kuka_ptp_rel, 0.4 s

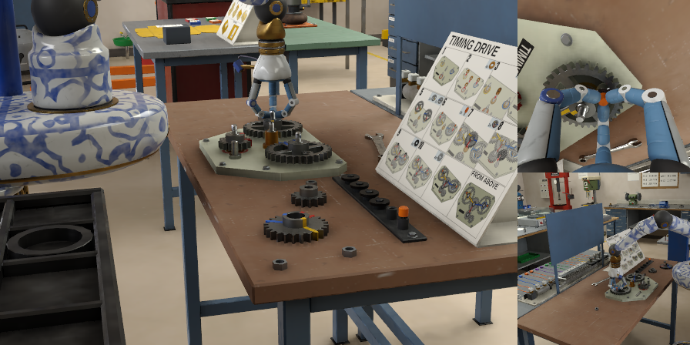R joints -59 60 -38 84 43 51 -8, 501 307 47, 0 0 -100, 96 27 0, 10, tips 0 -13 132, 11 6 133, -12 6 132. Torso joints 579. Base. Camera 71 -1472 452, 21 94 -28, 97 -22 -3

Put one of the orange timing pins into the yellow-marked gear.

PTP_REL {A1 0.38, A2 0.95, A3 0.57, A4 -0.42, A5 0.30, A6 -0.65, A7 -0.07}
GRIP(0.0)
